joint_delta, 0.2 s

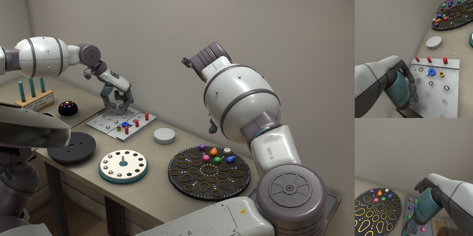R joints 145 28 -88 99 73 -86 72, 791 28 279, 0 0 -100, 100 0 0, 119, tips 21 -14 152, 30 130 154, 6 130 155. L joints -18 102 45 86 114 -51 -30, 735 612 46, -6 4 -100, -89 46 7, 1, tips 24 -43 133, 27 -73 135, 9 -55 81. Torso joints 281. Camera 20 -719 962, 51 67 -54, 80 -60 2

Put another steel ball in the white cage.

L544475492571443483572499t500497499i500503499m500499500
